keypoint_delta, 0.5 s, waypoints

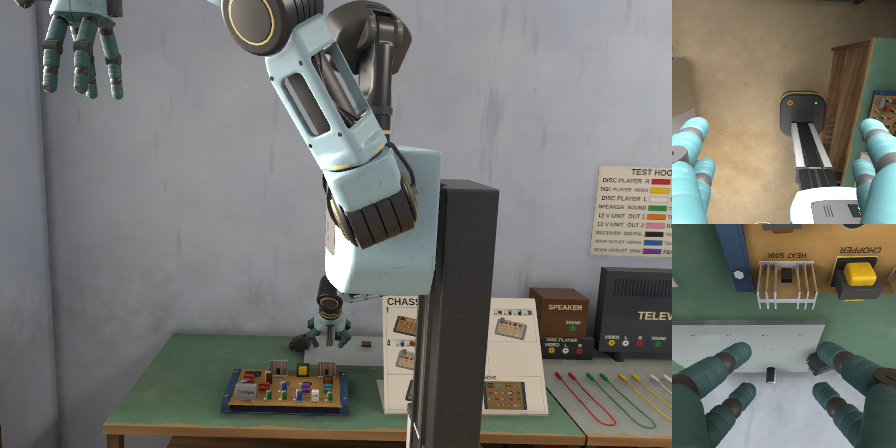R -2 570 1467, -1 79 62, -100 0 -2, 50, tips 19 -32 131, 19 34 131, -19 32 131, -19 -32 131. L -337 -48 767, 0 100 0, -4 0 100, 112, tips 19 66 131, 19 -66 131, -19 -66 131, -19 66 131. Base. Camera 702, 1 17 99, 100 -3 0

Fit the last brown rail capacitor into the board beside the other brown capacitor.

R499493507496504494505505494t500501500i500499500m500501500r500499500 L500500500 B500500500
